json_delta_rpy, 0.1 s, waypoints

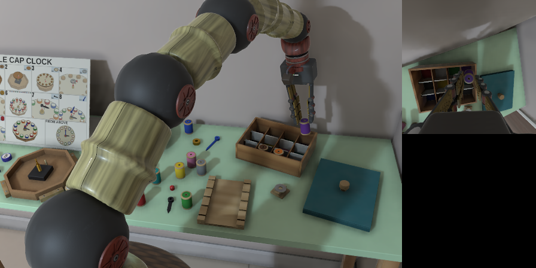R 820 -208 128, -3 -20 -98, -16 -97 20, 28. Base. Camera -217 -280 843, 74 29 -61, 33 -94 -5

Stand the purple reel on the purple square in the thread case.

{"arm": {"position": {"x": -0.2, "y": 0.0, "z": -20.6}, "rotation": {"roll": 0.3, "pitch": 0.0, "yaw": 0.1}, "grip": 0.00}, "base": {"forward": 0.8, "left": -0.3, "turn_left": 0.0}}
